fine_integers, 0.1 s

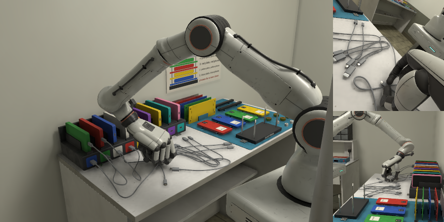R 547 163 4, 2 -10 -99, -79 -61 5, 0, tips 26 52 155, 26 78 157, 9 64 89, -15 61 80, -31 59 72. Base. Camera -317 684 572, 79 -51 -34, -55 -84 -2
54720,16312,407,27460,-13461,937,0,2595,5156,15543,2592,7839,15708,926,6385,8937,-1476,6091,7989,-3115,5945,7235,0,0,0

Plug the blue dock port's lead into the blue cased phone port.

54736,16310,231,27461,-13464,925,42,2595,5056,15543,2592,7939,15708,924,6367,8939,-1509,6135,7962,-3032,5910,7267,-3,-1,1
